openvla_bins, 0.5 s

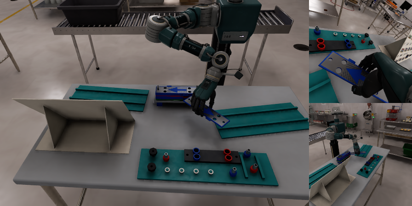R 228 32 935, 11 80 59, -75 45 -47, 51, tips 15 13 124, 21 78 125, 4 78 126, -13 78 121, -28 74 110. Base. Camera 751, -4 -75 -66

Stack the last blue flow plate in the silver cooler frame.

85 86 151 126 73 80 96 128 128 128 128 128 128 128 128 128 128 128 128 128 128 128 128 128 128
